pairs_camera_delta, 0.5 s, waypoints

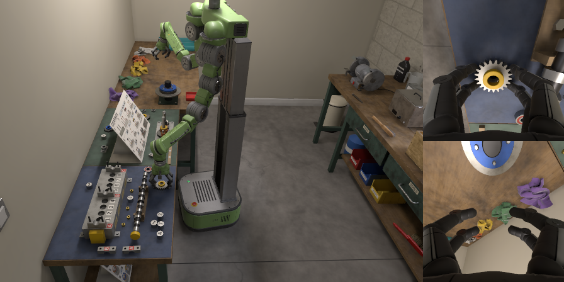R -382 -626 2374, -29 58 76, -75 36 -55, 52, tips 19 -34 134, 18 34 133, -18 34 134, -18 -34 134. L -270 234 1720, -5 81 59, -100 0 -8, 56, tips 18 35 148, 18 -36 147, -18 -35 147, -18 34 147. Base. Camera 2023, 5 -81 -58

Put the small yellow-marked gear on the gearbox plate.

R: position x=+0 y=+0 z=+0 rotation rx=-0.1 ry=+0.0 rz=+0.0 grip=+1 thumb thumb_x=+0 thumb_y=+0 thumb_z=+0 index index_x=+0 index_y=+0 index_z=+0 middle middle_x=+0 middle_y=+0 middle_z=+0 ring ring_x=+0 ring_y=+1 ring_z=+0 | L: position x=+0 y=-3 z=-2 rotation rx=+0.1 ry=+0.0 rz=+0.0 grip=-17 thumb thumb_x=+0 thumb_y=-27 thumb_z=-10 index index_x=+0 index_y=+39 index_z=-14 middle middle_x=+0 middle_y=+36 middle_z=-14 ring ring_x=+0 ring_y=-36 ring_z=-13 | base forward=+0 left=+1 turn_left=+0.0
